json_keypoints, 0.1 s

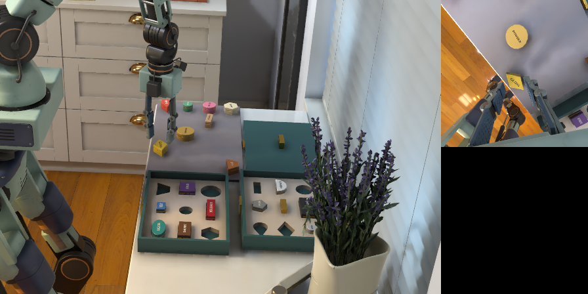R 337 213 66, 0 1 -100, 94 -35 0, 46. Base. Camera 466 -1461 1015, 2 86 -51, 100 1 5
{"arm": {"points": [336.9, 211.8, 186.5, 306.5, 224.3, 66.4, 368.4, 201.4, 66.5]}, "base": [0.0, 0.0, 0.000]}

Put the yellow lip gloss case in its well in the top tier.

{"arm": {"points": [338.4, 209.7, 172.5, 307.9, 222.5, 52.5, 369.9, 199.8, 52.5]}}
